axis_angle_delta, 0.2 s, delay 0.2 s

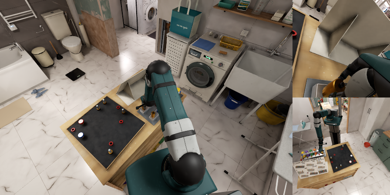R 609 -26 101, 0 0 -100, 100 -7 0, 16, tips 16 25 125, 16 67 126, 7 44 69. Base. Head -18 52. Camera 12 149 1001, 59 -19 -79, -31 -95 0

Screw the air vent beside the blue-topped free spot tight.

position: 0.0 0.0 0.0; rotation: 0.21 0.95 -0.22 0.1; gripper: 2.2; thumb: -0.6 -0.4 0.0; index: 0.5 0.4 0.0; middle: 0.0 0.0 -0.1
base: 0.0 0.0 0.0
